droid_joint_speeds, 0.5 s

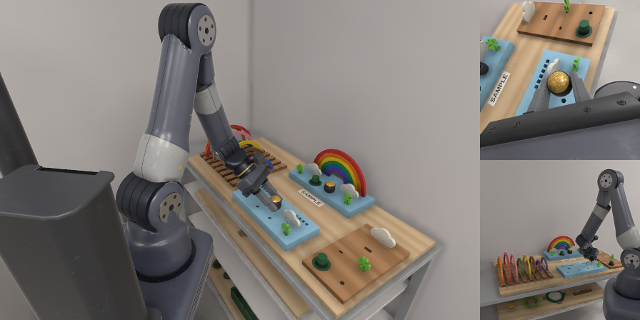R joints 22 33 123 106 -49 147, 278 -263 121, -20 -70 -68, -96 27 0, 36. Torso joints 533. Base. Camera -393 -279 640, 86 15 -49, 17 -99 -1

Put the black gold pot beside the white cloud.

[-0.11, 0.20, -0.04, -0.08, 0.03, 0.21, 0.75, 0.000, 0.000, 0.000, 0.000]
